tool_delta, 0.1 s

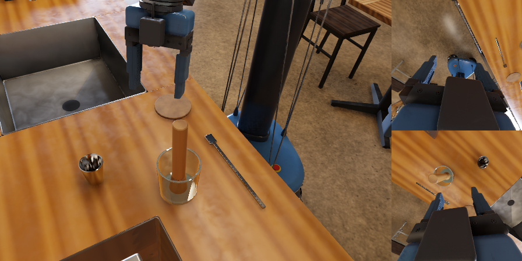R -46 338 425, -6 97 -26, -97 1 25, 68. L 363 327 324, 0 100 0, -96 0 27, 94. Camera 1478, 4 72 69, 100 -6 0

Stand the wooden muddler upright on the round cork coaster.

R504493503501518499500 L500501499
